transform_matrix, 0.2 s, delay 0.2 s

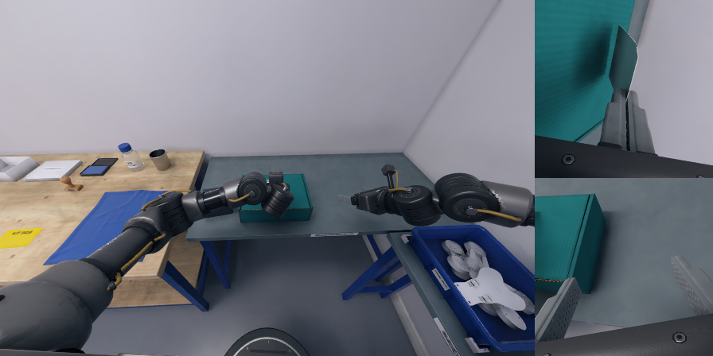R 556 -280 1053, 72 27 -64, 35 -94 0, 90. L 634 -8 1026, 87 2 -50, 50 4 87, 0. Base. Camera 132 4 1523, 72 3 -69, 4 -100 0
right matrix: 0.603 0.347 0.718 0.556 0.222 -0.938 0.267 -0.280 0.766 -0.001 -0.642 1.053; gripper: 0.090
left matrix: -0.036 0.496 0.868 0.634 0.999 0.039 0.019 -0.008 -0.024 0.867 -0.497 1.026; gripper: 0.000
base: 0.000 0.000 0.000

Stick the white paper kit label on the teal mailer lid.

right matrix: 0.603 0.347 0.718 0.556 0.221 -0.938 0.267 -0.281 0.766 -0.002 -0.643 1.053
left matrix: -0.035 0.497 0.867 0.630 0.999 0.031 0.023 -0.010 -0.016 0.867 -0.498 1.002
